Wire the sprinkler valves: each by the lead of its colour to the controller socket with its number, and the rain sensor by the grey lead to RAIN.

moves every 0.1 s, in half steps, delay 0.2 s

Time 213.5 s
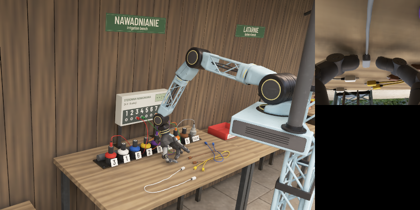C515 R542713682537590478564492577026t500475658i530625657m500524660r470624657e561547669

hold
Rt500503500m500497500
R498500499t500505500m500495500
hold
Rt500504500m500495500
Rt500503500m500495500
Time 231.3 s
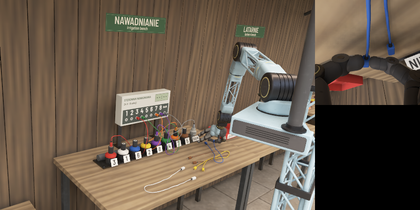C515 R618705761494586551401488508007t500482658i530605672m500512659r470604672e631534694

Ri500496502r500498501
Ri500494503r500498501
hold
Ri500496502
hold
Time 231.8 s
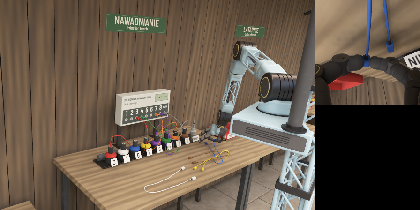C515 R618705761494586551401488508007t500482658i530599674m500512659r470598675e631534694

hold
R498472499
R499440497
R502406496i500498500r500499500e506412476
R503390490e508400468
R505374487500502500500e506384458
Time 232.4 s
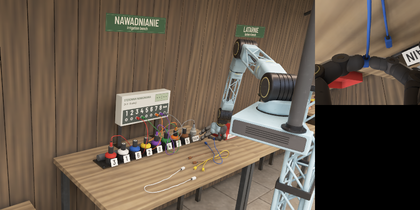C515 R618698760494586551401488508007t500482658i530596676m500512659r470597676e631525691

R505364482r500498500
R507360479501508503500
R507360479502514505500
R507362479502520505500
R507360479502520505500
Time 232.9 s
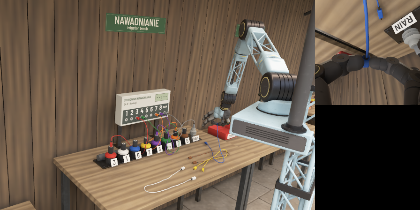C515 R619669757494585552401487510007t500482658i530595676m500512659r470594676e632501682

R505360478503520506500
R508360481503522506500
R507360483504522509500
R504358484504522509500
R506358485504522509500
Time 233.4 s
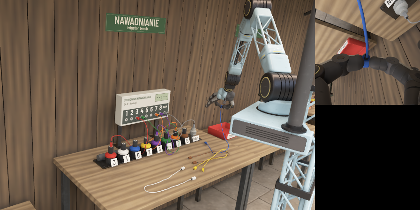C515 R621630751499583555406480528007t500482658i530595676m500512659r470594676e627468655

R503362486504522509500
R501376489504520509500
R502390492504518509500
R505400496504516509500
R502408496504516509500
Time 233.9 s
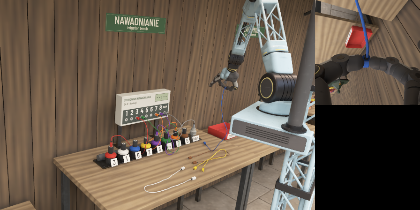C515 R622597748502581559415471543007t500482658i530595676m500512659r470594676e622451630

R502414496502516508500
R500418496503514506500e465482438
R502418496503514506500e468484440
R500416496504514509500e476486442
R502418496504514509500e485486447
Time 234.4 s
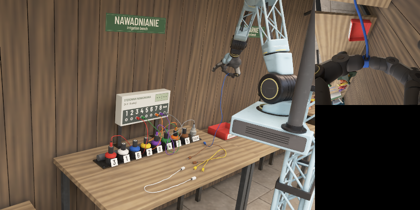C515 R623574747503579561423463552007t500482658i530595676m500512659r470594676e616445613

R500422496503512506500
R500426496503512506500
R500428496502512508500
R500430496502512508500
R498428495504512509500
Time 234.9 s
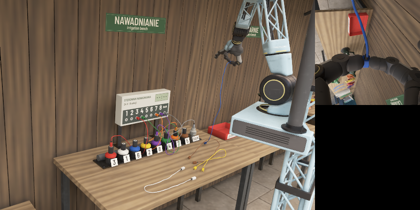C515 R623554745504577563433455559007t500482658i530595676m500512659r470594676e614442601

R491438491503512506500
R483452484503510506500
R478462482502508505500
R479472480502508505500
R477480479502506505500
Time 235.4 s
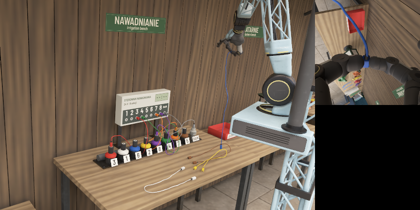C515 R621538743504576565442449563007t500482658i530595676m500512659r470594676e616439591

R474486477502506505500
R474488477503506504500e491498470
R475492475503506504500e486500472
R471496473502506505500
R471496473502506505500
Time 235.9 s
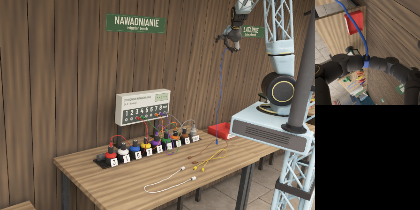C515 R615534737505575566448445566007t500482658i530595676m500512659r470594676e616439583

R471496473502506505500e490500472
R469498470502508505500e485502469
R465500468501508507500e476504464
R459500462502508508500e465508459
R451502456504510509500
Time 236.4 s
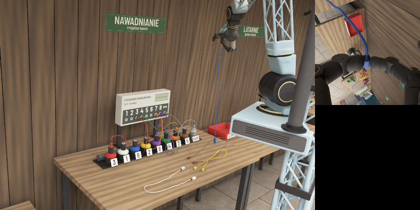C515 R607533730505574567455442567007t500482658i530595676m500512659r470594676e612439575

R446504448503512511500
R439506440502514513500
R432508437503514515500
R428510432505514516500
R426510431505514516500
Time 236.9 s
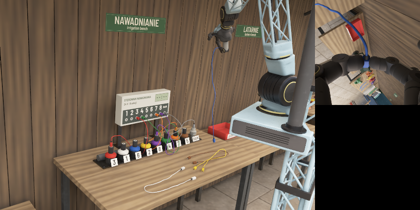C515 R594534717504572569468436569007t500482658i530595676m500512659r470594676e599443560

R426512431504516518500
R425512433504516518500
R428514432502514517500
R428514432502514517500
R429516433504514518500
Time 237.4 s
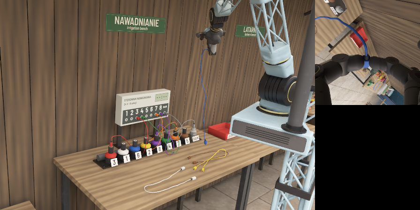C515 R575536700503570572487429569007t500482658i530595676m500512659r470594676e585453539

R428520432503514520500
R427524432503512520500
R430528431503512520500
R433532435503512520500
R433536435503512520500
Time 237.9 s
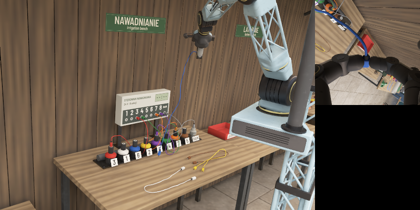C515 R557541682500567574508426567007t500482658i530595676m500512659r470594676e576466520

R435542436501512519500
R438546438501512519500
R440552438502512522500
R442558442502512522500
R445564446502510522500
